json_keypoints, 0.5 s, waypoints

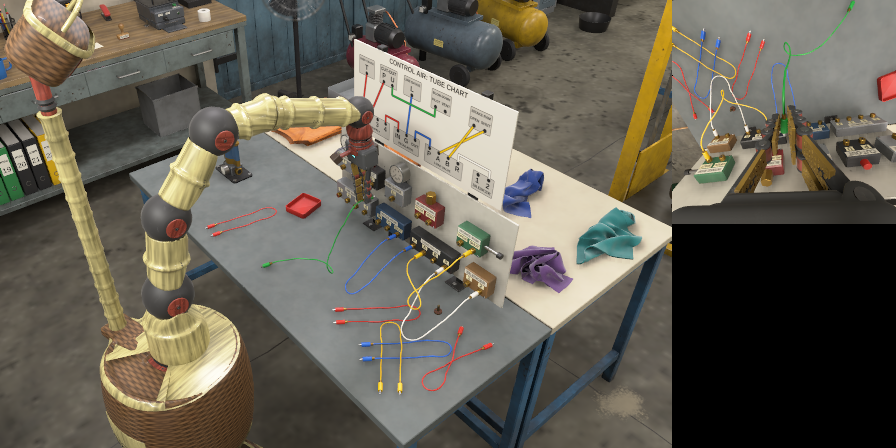R 629 -170 334, 9 -3 -100, 33 94 0, 11. Base. Camera -584 -1046 1394, 61 50 -61, 62 -78 -2
{"arm": {"points": [618.7, -165.6, 453.6, 623.9, -184.2, 334.1, 634.2, -154.8, 334.0]}, "base": [0.0, 0.0, 0.000]}

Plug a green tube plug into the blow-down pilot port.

{"arm": {"points": [689.6, -238.9, 363.0, 698.8, -251.8, 243.6, 703.4, -232.0, 243.6]}}
